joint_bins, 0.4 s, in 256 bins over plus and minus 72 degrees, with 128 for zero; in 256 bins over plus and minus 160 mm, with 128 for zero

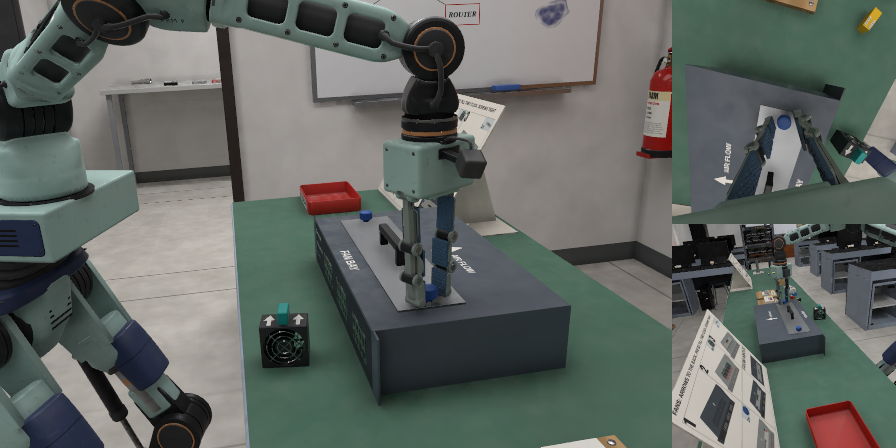R joints 39 64 54 63 -49 74 -128, 649 -156 27, 0 -1 -100, -67 -75 0, 34. Torso joints 356. Camera 657 -832 332, -17 93 -32, 99 16 -4

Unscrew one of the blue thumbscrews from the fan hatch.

123 124 115 127 140 124 191 62 128
